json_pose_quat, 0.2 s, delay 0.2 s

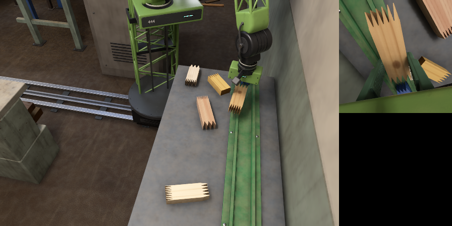R 784 151 76, 0 0 -100, -60 -80 0, 47. Base. Camera 1419 -310 793, -64 17 -74, 27 96 -1
{"arm": {"position": [0.784, 0.151, 0.076], "rotation": [0.001, 0.948, -0.318, 0.003], "gripper": 0.047}, "base": [0.000, 0.000, 0.000]}

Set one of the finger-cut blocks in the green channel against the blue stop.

{"arm": {"position": [0.744, 0.212, 0.058], "rotation": [0.000, 0.970, -0.244, -0.001], "gripper": 0.033}}
